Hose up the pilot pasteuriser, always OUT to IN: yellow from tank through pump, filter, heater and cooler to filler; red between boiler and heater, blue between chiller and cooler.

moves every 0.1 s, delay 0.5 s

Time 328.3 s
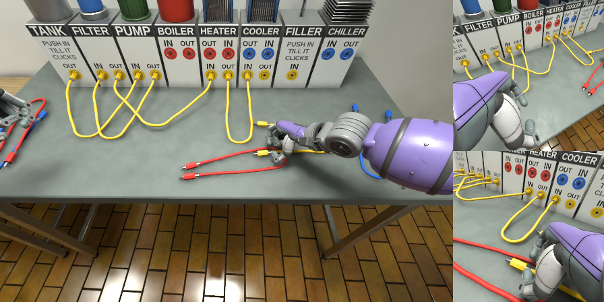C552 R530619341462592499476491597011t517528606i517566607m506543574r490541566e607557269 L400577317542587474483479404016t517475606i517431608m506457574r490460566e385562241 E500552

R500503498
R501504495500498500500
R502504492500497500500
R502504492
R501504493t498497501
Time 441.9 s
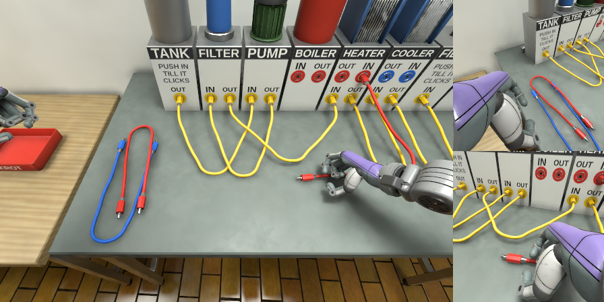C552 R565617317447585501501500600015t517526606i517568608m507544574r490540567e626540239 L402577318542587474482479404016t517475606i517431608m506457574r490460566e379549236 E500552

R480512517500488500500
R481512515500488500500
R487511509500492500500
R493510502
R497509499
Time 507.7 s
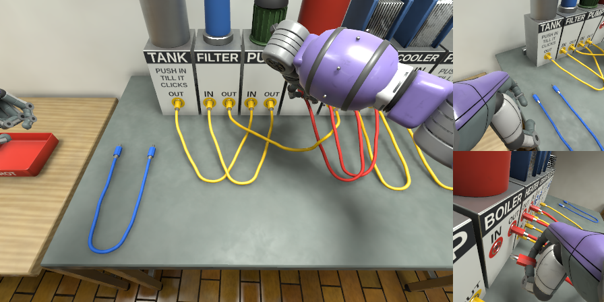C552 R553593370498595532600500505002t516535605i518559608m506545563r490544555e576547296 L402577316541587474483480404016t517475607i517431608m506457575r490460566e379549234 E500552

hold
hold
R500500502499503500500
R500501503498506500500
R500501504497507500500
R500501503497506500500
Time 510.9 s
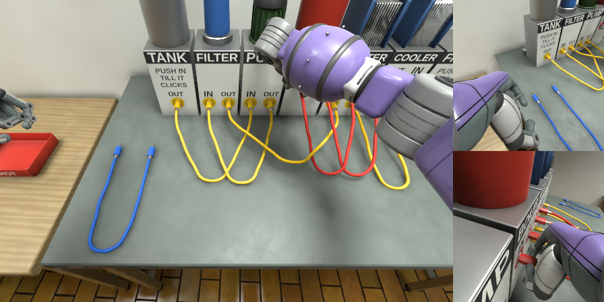C552 R551594381500592539600500499001t515538604i518562609m506545563r490544555e566548300 L402576317541587474483480404016t517475607i517431608m506457575r490460566e378549235 E500552

R502499500e513498497
R503499497e512498498
R503499496500499500500e509499498
hold
Rt504522485
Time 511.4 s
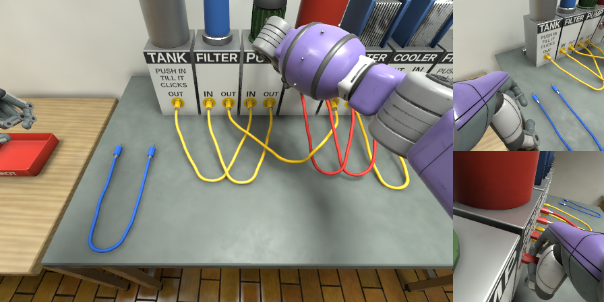C552 R551594382500592540600500499000t514539603i517563609m506545563r490544555e566548300 L402576317541587475483480404016t517475607i517431608m506457575r490460566e378549235 E500552

hold
hold
R500500499t502512493i503483491
R499500501t501500500i500499500
Rt500499500i498501500
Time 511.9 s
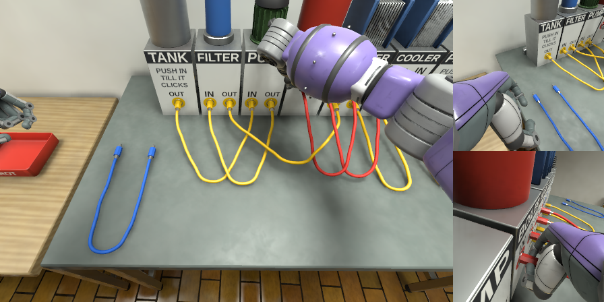C552 R552594380499591541600501501001t517538604i518562609m506545563r490544555e570547298 L402577316542587474483480404016t517475607i517431608m506457575r490460566e379549234 E500552

Rt499499500i496501499
Rt500498501i499501499
R499499500t500498500i499502499
R500494496t500491502i498506498m500499504r500498504
R500488491t500492502m500498507r500499505
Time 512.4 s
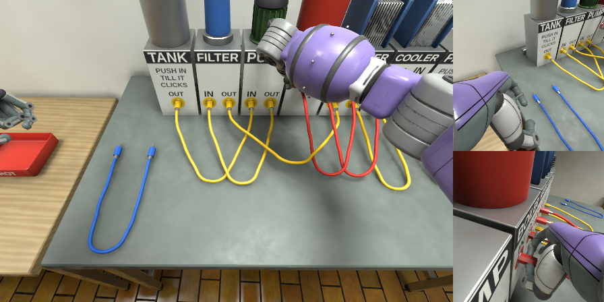C552 R552594380499592540600501501003t517536604i520563610m506545563r490544555e569547299 L402577316542587474483480404016t517475607i517431608m506457575r490460566e379549235 E500552

R503481483i500503498m500498508r500499505
R507475476500499500500i500500499m500500506r500499505
R514472469500490501500t500499500i500499500m500501504r500499505
R521473463500480503500m500501503r500499504e563488470
R526480463499473504500m500500502
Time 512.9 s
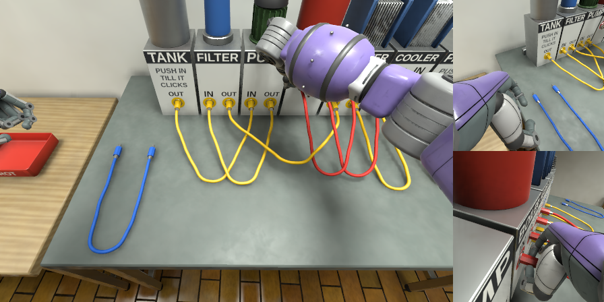C552 R552592379499591541600501501012t516530605i517568609m506544565r490542558e571546298 L402577316542587474483480404016t517475607i517431608m506457575r490460566e379549234 E500552

R527487468499469504500i500499500r500499501
R526493472499468504500
R524497475498468504500t501500500
R524498477498468504500
R525499478498468504500
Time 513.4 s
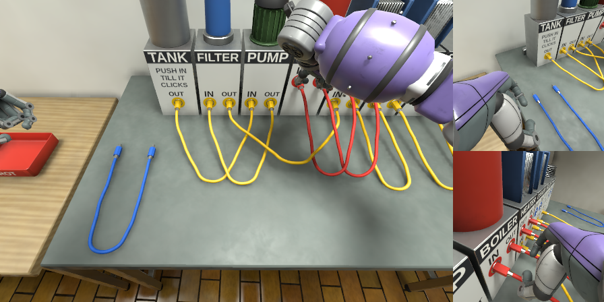C552 R558579364489591540598503520016t516526606i517569608m506544574r490541565e597542286 L402577316542587474483480404016t517475607i517431608m506457575r490460566e379549234 E500552

R525501479498468503500
R527502479497468503500
R527502478497469503500
R528502478497469503500
R530502476497468502500
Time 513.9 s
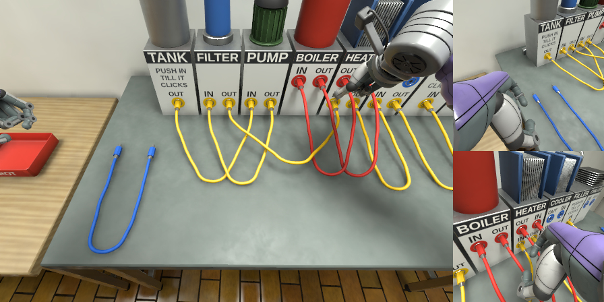C552 R571577349463590523569510571015t517525606i517568608m506543574r490540566e620537259 L402577316542587474483480404016t517475607i517431608m506457575r490460566e379549234 E500552

R531502473497469502500
R530500470497474502500
R529499469497480501500
R524497473499488500500
R518497479
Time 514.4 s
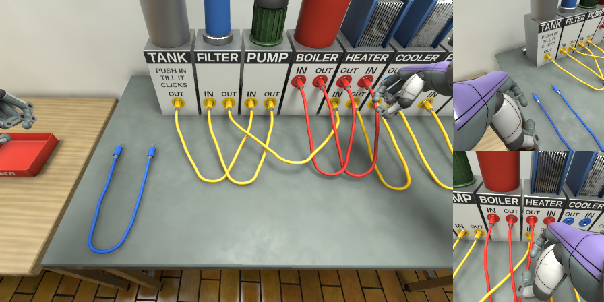C552 R585578336454589493517517597015t517525607i517568608m506543574r490540566e626532243 L402577316542587474483480404016t517475607i517431608m506457575r490460566e379549234 E500552

R510498488
hold
hold
hold
L504497503501494500500
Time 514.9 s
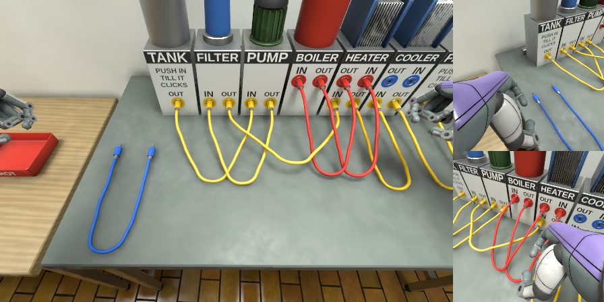C552 R600577321458587474482520596015t517525607i517568608m506543574r490540566e627529235 L402577316542587474483480404016t517475607i517431608m506457575r490460566e379549234 E500552

L509494506502488499500
L512495507502480499500
L513499508503474499500
L513503507504471499500
L512505506504470499500
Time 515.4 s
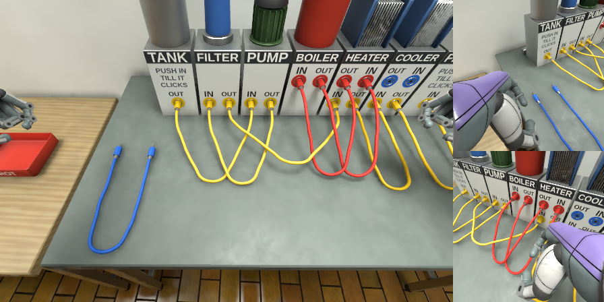C552 R602577319459587474482520596015t517525607i517568608m506543574r490540566e628529234 L402577317542587475484480403016t517475607i517431608m506457575r490460566e379549234 E500552

L512507505504471499500e506518491
L512510506504471500500e506517496
L512513506503471500500
L512514505503471501500
L512518505504470501500
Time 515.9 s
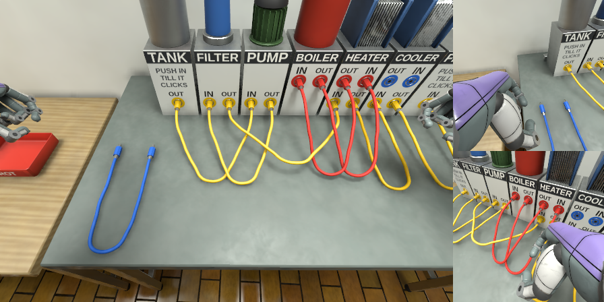C552 R602577319459587474482520596015t517525607i517568608m506543574r490540566e628529234 L409576321549587499526485405016t517475607i517431608m506457575r490460566e380554227 E500552

L511520506504471502500e516526520
L512524507504470502500
L512527508503470502500
L512535509503470503500
L511541510503472503500
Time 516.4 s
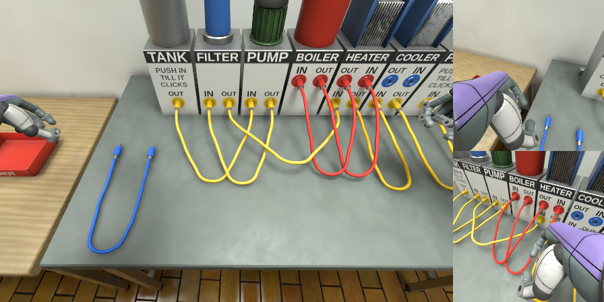C552 R602576318459587474482520596015t517525607i517568608m506543574r490540566e628529234 L415582325540587530571491431016t517475607i517431608m506457575r490460566e383562228 E500552

L509545510502479503500e535529516
L506543509501487502500e524518508
L502536507500494501500
L501527505
L500515502
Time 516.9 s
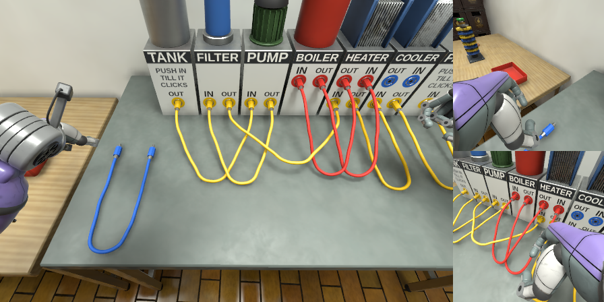C552 R602577319459587474482520596015t517525607i517568608m506543574r490540566e627529234 L420598330514585551598498478016t517475607i517431608m506457575r490460566e401583242 E500552

hold
hold
hold
L500510513
L500519524
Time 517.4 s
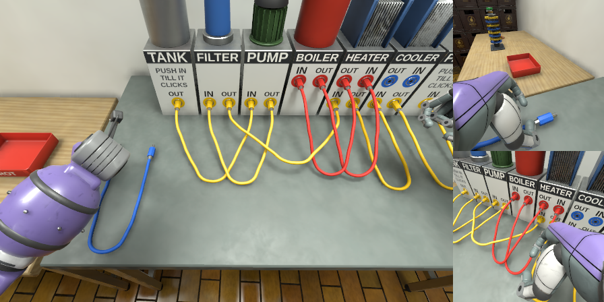C552 R602577319459587474482520596015t517525607i517568608m506543574r490540566e628529234 L422617334503585553600500495016t517475607i517431608m506457575r490460566e409589244 E500552

L500519520
L500514509
L500509503
L500506501
L500504501r500500501
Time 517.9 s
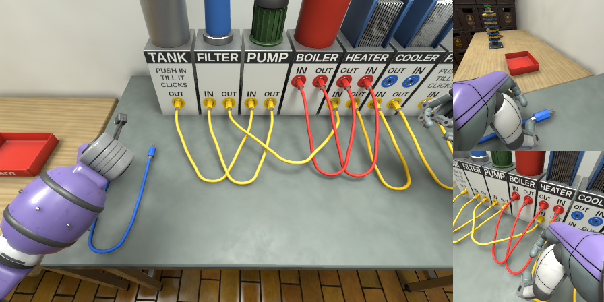C552 R602577319459587474482520596015t517525607i517568608m506543574r490540566e628529234 L422621339503585553600500495016t517475607i517431608m506457575r490460566e411590247 E500552

hold
hold
Lt500497500i500503500m500500501
Lt501495500i501505500
Li501505500
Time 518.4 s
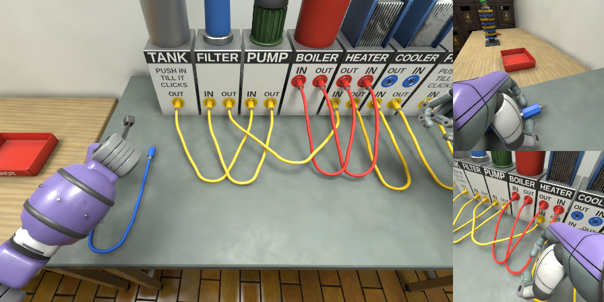C552 R602577319459587474482520596015t517525607i517568608m506543574r490540566e627529234 L422625342503585553600500495016t517475607i517431608m506457574r490460565e413591248 E500552

Li500505500
Lt500498500i500505500
Li501505500
Lt500497500i501505500
Lt500497498i501505498r500500501
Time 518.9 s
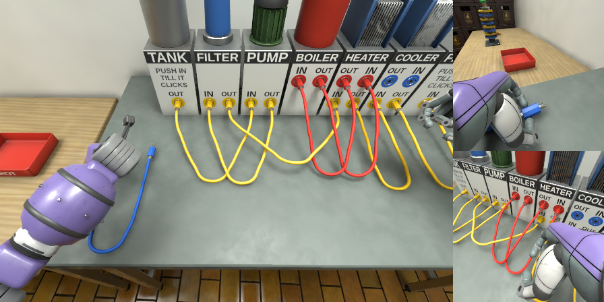C552 R602577319459587474482520596015t517525607i517568608m506543574r490540566e627529234 L422625342503585553600500495010t518471607i518436608m506457574r490460565e413591248 E500552

Lt502485492i503515491m500500498r500499499
Lt503476485i505523483m500500497r500500497
Lt503473483i506525481m500500497r500500497
Li506524482m500500497r500500497
Lm500500497
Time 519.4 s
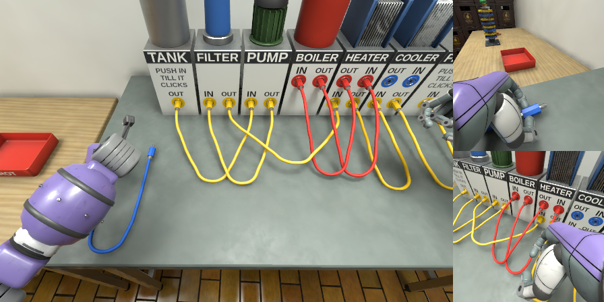C552 R602577319459587474482520596015t517525607i517568608m506543574r490540566e627529234 L422625342503585553600500495005t518469607i518440609m506457574r490460565e413591248 E500552

Lt503474483m500500497r500500497
Li506525481m500500497r500499497
L500500500
L500493500m500500497r500499497
L500484500t503476484i506525482m500500497e494495503
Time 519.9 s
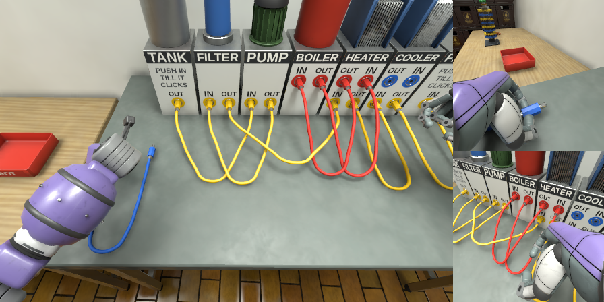C552 R602577319459587474482520596015t517525607i517568608m506543574r490540566e627529234 L422625342503585553600500494002t518466606i518442608m506456569r490459561e413591248 E500552

L499472500t502479487i505522486r500499498e492492506
L499463500t502483490i504518489m500500497r500499498e493491508
L500450501501501500500t501488493i503514492m500499498e493489513
L500441502501502500500t501486493i503516491e492487517
L500436502502503500500m500499500e492484520
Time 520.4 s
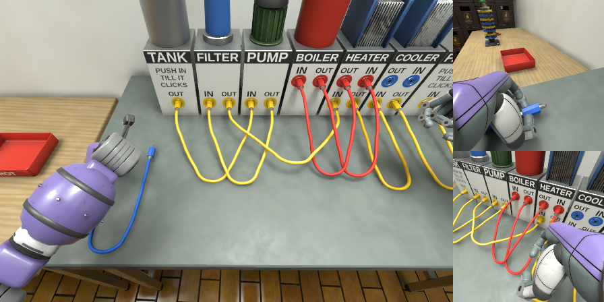C552 R602577319459587474482520596015t517525607i517568608m506543574r490540566e627529234 L422622342503585553600500495002t518466606i518441608m506456564r490458557e412590248 E500552

L499435503502504500500t502483490i504518488e493482521
L499436504503505499500t503480488i504520486m500500501r500500501e494480522
L500436505504506499500t503478487i504522484e494478523
L500436505505506499500t504476485i506524482e495476523
L499436505506506499500t504474483i506526480e487466521
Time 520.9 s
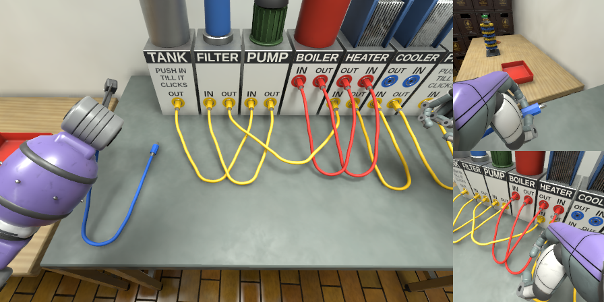C552 R602577319459587474482520596015t517525607i517568608m506543574r490540566e627529234 L422594342504584555600500492003t517466606i519441609m506455562r490457555e408583255 E500552

L499436506507507499500e481458518
L499437506507506498500e485460517
L499436507508506498500e494466518
L500437508509506498500e500472518
L500437508510506497500e504473518
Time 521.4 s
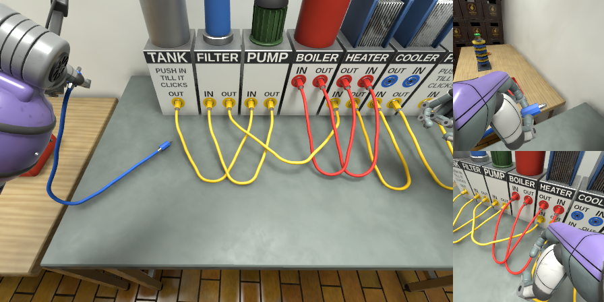C552 R602577319459587474482520596015t517525607i517568608m506543574r490540566e627529234 L422560345511579561598500482003t517466606i518442608m506455562r490457556e404570267 E500552

L499437508510506496500e505472517
L499437508511506496500e506471516
L499439508511506496500e508471516
L499438508511506496500e509469515
L499438509510505496500e510467514
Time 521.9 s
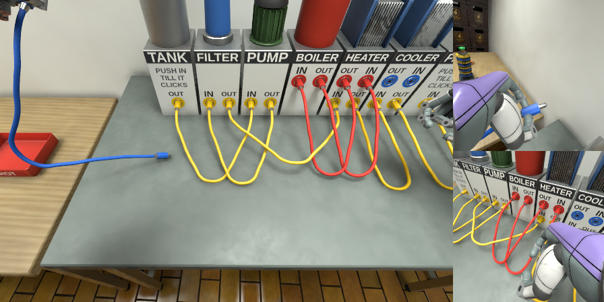C552 R602577319459587474482520596015t517525607i517568608m506543574r490540566e627529234 L422525349521568570596500471003t517466606i519442608m506455562r490457556e401552277 E500552

L499446508509504497500e509470511
L500456506508504497500e508475508
L500465504506503497500e506480505
L500475503504502498500
L500487502503501499500
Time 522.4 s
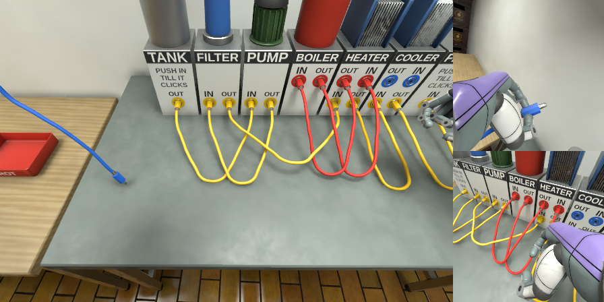C552 R602577319459587474482520596015t517525607i517568608m506543574r490540566e627529234 L422491354534552579592499460003t517466606i519442608m506455562r490457556e405535286 E500552

hold
hold
hold
hold
hold
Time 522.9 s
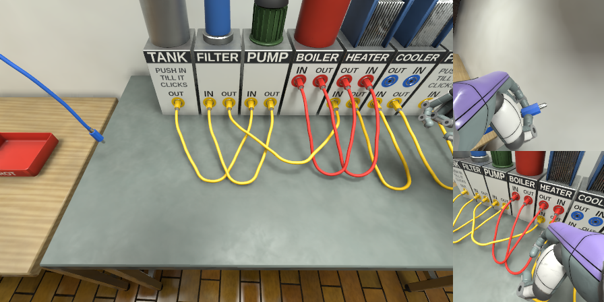C552 R602577319459587474482520596015t517525607i517568608m506543574r490540566e627529234 L422474357540543581590500456003t517466606i519442608m506455562r490457556e408525288 E500552

hold
hold
hold
hold
hold
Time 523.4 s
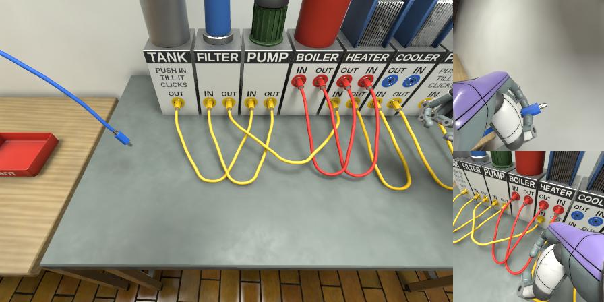C552 R602577319459587474482520596015t517525607i517568608m506543574r490540566e628529234 L422474357540542581590500456003t517466606i519442608m506455562r490457556e408525288 E500552

hold
hold
hold
hold
hold
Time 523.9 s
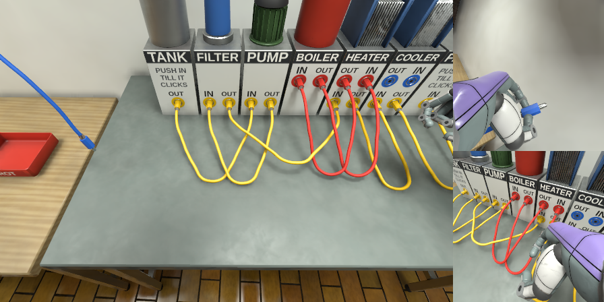C552 R602577319459587474482520596015t517525607i517568608m506543574r490540566e628529234 L422474357540542581590500456003t517466606i519442608m506455562r490457556e408525288 E500552

hold
hold
hold
hold
hold
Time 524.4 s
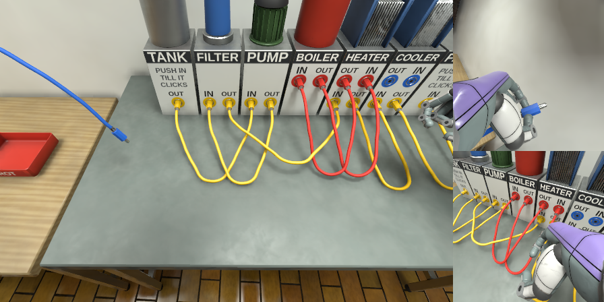C552 R602577319459587474482520596015t517525607i517568608m506543574r490540566e628529234 L422474357540542581590500456003t517466606i519442608m506455562r490457556e408525288 E500552

hold
hold
hold
hold
hold
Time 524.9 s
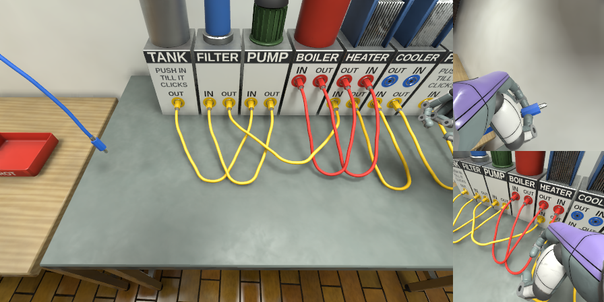C552 R602577319459587474482520596015t517525607i517568608m506543574r490540566e628529234 L422474357540542581590500456003t517466606i519442608m506455562r490457556e408525288 E500552

hold
Lt505474483i506526479
hold
hold
hold
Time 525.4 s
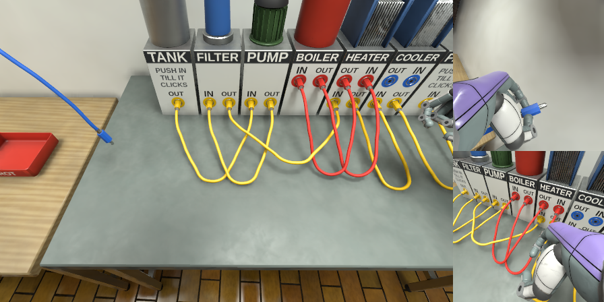C552 R602577319459587474482520596015t517525607i517568608m506543574r490540566e628529234 L422474357540542581590500456003t517466606i519442608m506455562r490457556e408525288 E500552

L500492500498501501500
L499484500497502502500
L500478500496503502500
L500476500496504502500
L500478499496503502500
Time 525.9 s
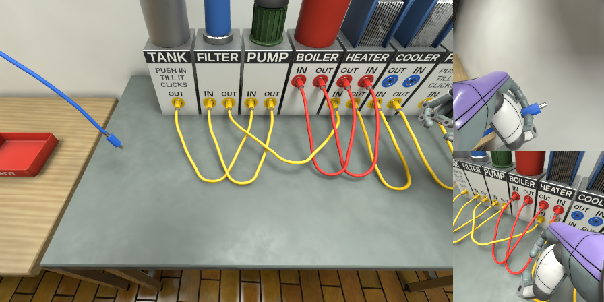C552 R602577319459587474482520596015t517525607i517568608m506543574r490540566e628529234 L422474357540542581590500456003t518466606i518442608m506455562r490457556e408525288 E500552

L500484499497502502500
L499491500
L499497500
hold
hold
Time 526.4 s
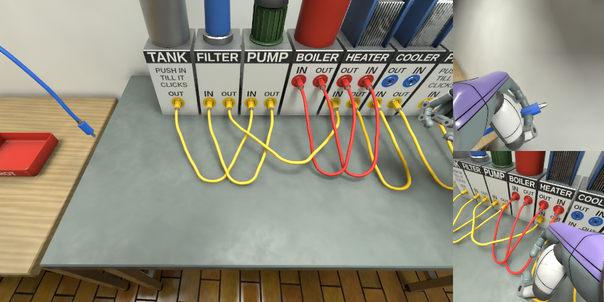C552 R602577319459587474482520596015t517525607i517568608m506543574r490540566e627529234 L422463356543549576587500451003t518466606i518442608m506455562r490457556e412512289 E500552

hold
hold
hold
hold
hold
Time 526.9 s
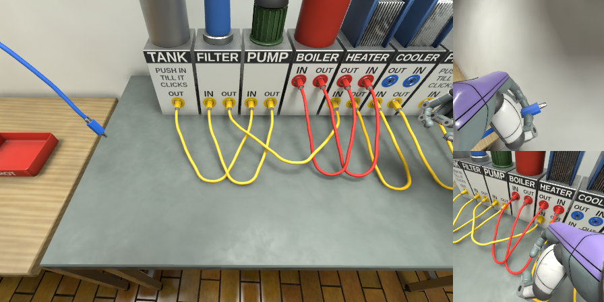C552 R602577318459587474482520596015t517525607i517568608m506543574r490540566e628529234 L422461356543550575587500450003t518466606i518442608m506455562r490457556e412510289 E500552

hold
B500499500
B500497500
B500496500
B500494500
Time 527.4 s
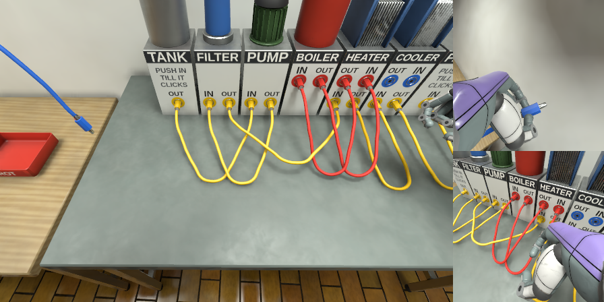C552 R602577319459587474482520596015t517525607i517568608m506543574r490540566e628529234 L422461356543550575587500450003t518466606i518442608m506455562r490457556e412510289 E500552

B500492500
B500490500
B500488500
B500486500
B500485500
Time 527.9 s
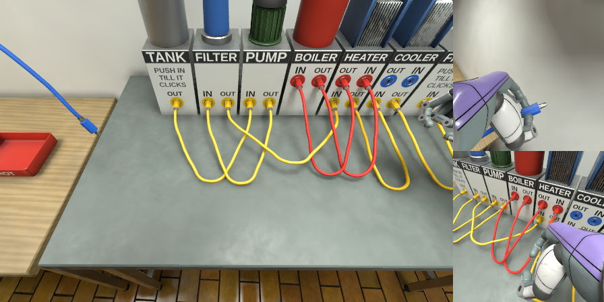C552 R602577319459587474482520596015t517525607i517568608m506543574r490540566e628529234 L422461356543550575587500450003t518466606i518442608m506455562r490457556e412510289 E500552

B500483500
B500481500
B500479500
B500478500
B499477500
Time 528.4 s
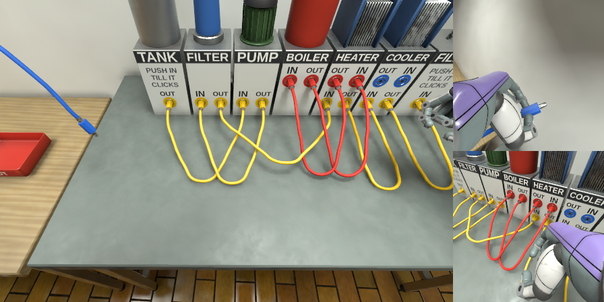C552 R602577318459587474482520596015t517525607i517568608m506543574r490540566e628529234 L422461356543550575587500450003t518466606i518442608m506455562r490457556e412510289 E500552

B499475500
B500474500
B500472500
B500471499
B500469499
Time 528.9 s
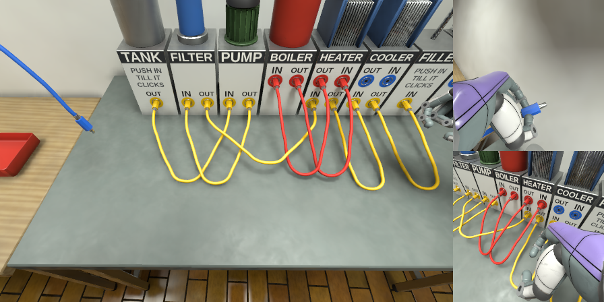C552 R602577318459587474482520596015t517525607i517568608m506543574r490540566e628529234 L422461356543550575587500450003t518466606i518442608m506455562r490457556e413510288 E500552

Lt505474484 B500468500
B500467500
B500466500
B500464500
B500463500
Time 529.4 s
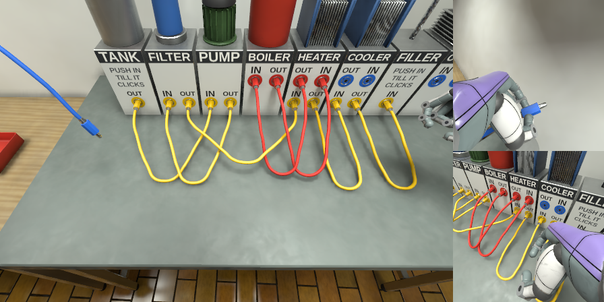C552 R602577318459587474482520596015t517525607i517568608m506543574r490540566e628529234 L422461356543550575587500450003t518466606i518442608m506455562r490457556e412510289 E500552

B500462500
B500462500
B499461500
B499461500
B500461500
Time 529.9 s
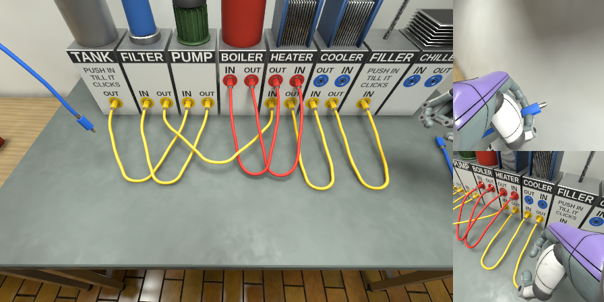C552 R602576318459587474482520596015t517525607i517568608m506543574r490540566e628529234 L422461356543550575587500450003t518466606i518442608m506455562r490457556e413510289 E500552

B500460500
B500459500
B500459499
B500460499
B500459500
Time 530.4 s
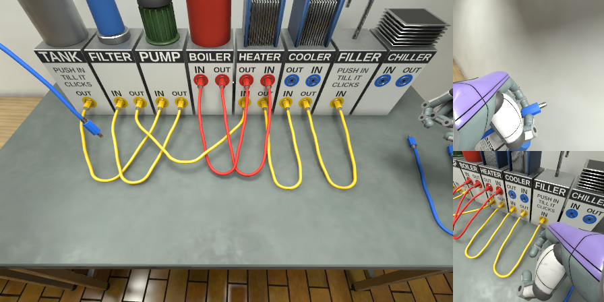C552 R602577319459587474482520596015t517525607i517568608m506543574r490540566e627529234 L422461356543550575587500450003t518466606i518442608m506455562r490457556e412510289 E500552

B500459500
B500459500
B500459500
B499459500
B499459500
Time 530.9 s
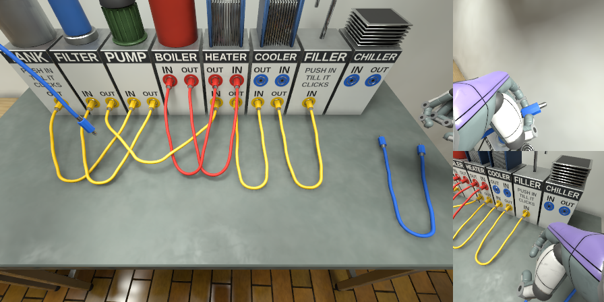C552 R602576319459587474482520596015t517525607i517568608m506543574r490540566e628529234 L422461356543550575587500450003t518466606i518442608m506455562r490457556e413510289 E500552

B500461500
L500500500 B500461500
B500462500
B500461500
B500463499
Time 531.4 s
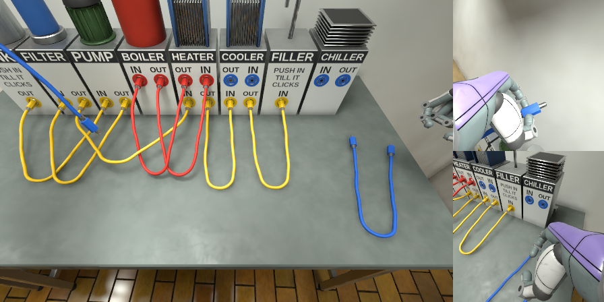C552 R602577318459587474482520596015t517525607i517568608m506543574r490540566e627529234 L422461356543550575587500450003t518466606i518442608m506455562r490457556e412510289 E500552

B500463499
B500465500
B500465500
B500467500
B500468500
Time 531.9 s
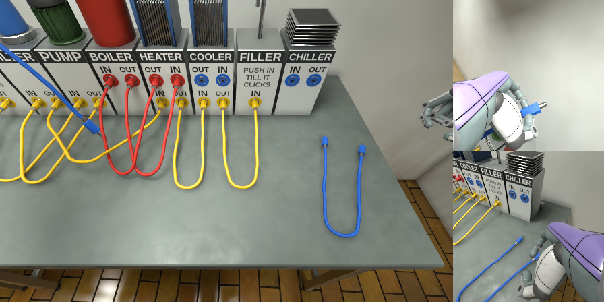C552 R602577319459587474482520596015t517525607i517568608m506543574r490540566e627529234 L422461356543550575587500450003t518466606i518442608m506455562r490457556e412510289 E500552

B499469500
B499471500
B500472500
B500473500
B500475500
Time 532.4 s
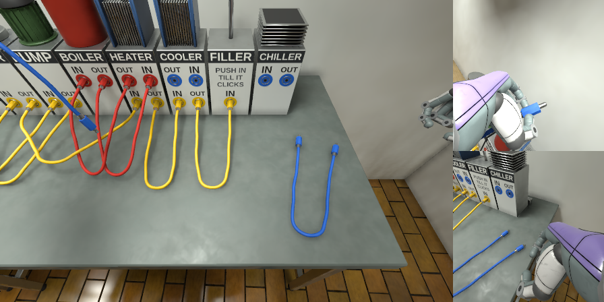C552 R602577319459587474482520596015t517525607i517568608m506543574r490540566e628529234 L422461356543550575587500450003t518466606i518442608m506455562r490457556e412510289 E500552

B500476500
B500478500
B500479500
B500481500
B500483500
